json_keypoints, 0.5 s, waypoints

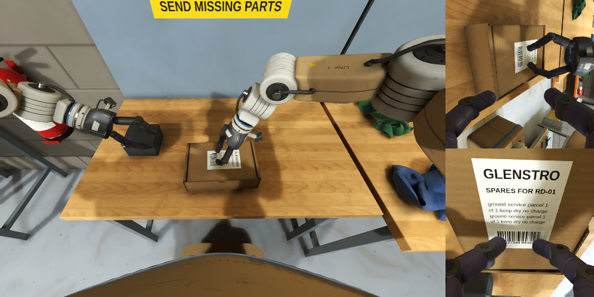R 416 15 102, -2 42 -91, -100 -5 0, 26, tips 0 -22 147, 0 21 146. L 405 208 196, 5 -82 -57, 3 -57 82, 50, tips 0 34 146, 0 -33 147. Base. Head 0 53. Camera 97 2 560, 60 0 -80, 0 -100 0
{"right": {"points": [418.2, -35.3, 211.3, 439.2, 16.5, 102.5, 392.8, 14.3, 102.5], "thumb": [0.0, -22.2, 146.7], "index": [0.0, 20.8, 146.4]}, "left": {"points": [399.4, 306.4, 264.9, 405.9, 188.2, 224.7, 404.1, 228.3, 167.4], "thumb": [0.0, 33.6, 146.3], "index": [0.0, -32.9, 146.9]}, "base": [0.0, 0.0, 0.000], "head": [0.001, 0.918]}

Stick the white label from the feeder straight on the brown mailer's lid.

{"right": {"points": [417.2, -8.0, 197.6, 437.7, 43.8, 88.9, 392.1, 41.6, 88.8], "thumb": [0.0, -21.2, 145.6], "index": [0.0, 21.0, 146.5]}, "left": {"points": [399.7, 306.1, 264.5, 406.1, 187.8, 224.3, 404.3, 228.2, 166.8], "thumb": [0.0, 33.1, 146.3], "index": [0.0, -32.3, 146.8]}}
